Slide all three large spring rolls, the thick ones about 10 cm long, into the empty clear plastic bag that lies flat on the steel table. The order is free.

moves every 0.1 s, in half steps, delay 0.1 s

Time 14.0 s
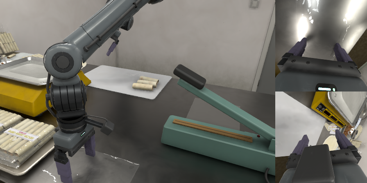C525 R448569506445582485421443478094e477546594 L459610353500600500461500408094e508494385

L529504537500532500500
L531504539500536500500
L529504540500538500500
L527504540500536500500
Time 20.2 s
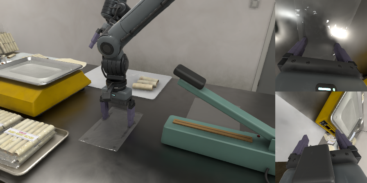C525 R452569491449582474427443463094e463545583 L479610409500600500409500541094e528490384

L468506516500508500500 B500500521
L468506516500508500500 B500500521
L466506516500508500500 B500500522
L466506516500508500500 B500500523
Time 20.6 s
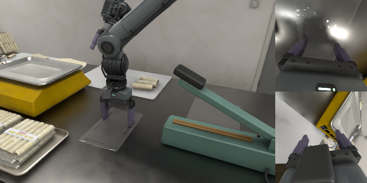C525 R454569486451582471430443458094e459546579 L479610409500600500409500541094e529490387

L466506518500508500500 B500500523
L466506518500510500500 B500500523
L464506517500510500500 B499500524
L464506517500508500500 B499500524
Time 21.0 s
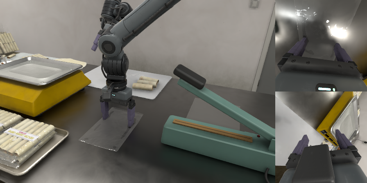C525 R457569480453582467433443453094e455546574 L479610409500600500409500541094e532491390

L466506518500510500500 B500500524
L464506517500510500500 B500500524
L462506517500510500500 B500500524
L463506519500510500500 B500500524
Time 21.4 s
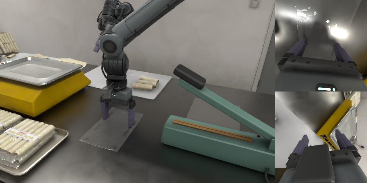C525 R460569475456582464437443448094e452546568 L480610409500600500409500541094e534492394

L463506519500508500500 B500500524
L463506519500508500500 B500500525
L463506519500510500500 B500500525
L464506517500510500500e460500518 B500500524
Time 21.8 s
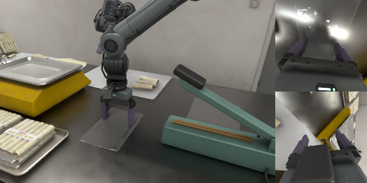C525 R464569470459582460441443443094e448546562 L480610409500600500409500541094e536493398

L464506517500510500500 B500500524
L464506517500510500500 B500500524
L464506517500508500500 B500500523
L466506518500508500500 B500500523
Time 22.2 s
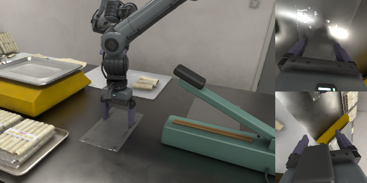C525 R468569466462582457445443439094e445546556 L480610409500600500409500541094e537493402

L466506518500510500500 B500501523
L466506518500510500500 B500500523
L468506516500508500500 B500500522
L466506516500508500500 B500500522
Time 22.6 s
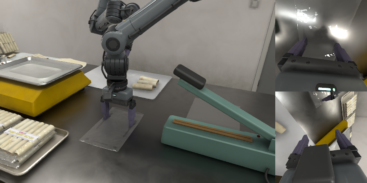C525 R472569461465582455450443435094e443546550 L480610409500600500409500541094e538494407

L468506516500508500500 B500500522
L468506516500508500500 B500500521
L471506514500508500500 B500500520
L471506514500508500500 B500500520
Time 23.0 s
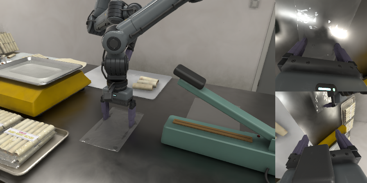C525 R476569458468582453454443432094e441546544 L480610408500600500409500541094e538495411

L471506514500508500500 B500500519
L472506515500506500500 B500500518
L473506513500506500500 B500500518
L475506513500506500500 B500500517
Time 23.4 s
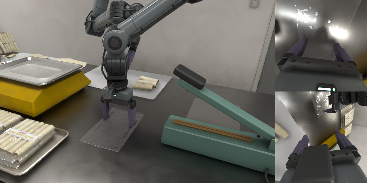C525 R480569455471582451458443429094e440546539 L480610408500600500409500540094e539496416

L477506512500506500500 B500500516
L477506512500506500500 B500500516
L477506512500506500500 B500500515
L480506510500506500500 B500500514
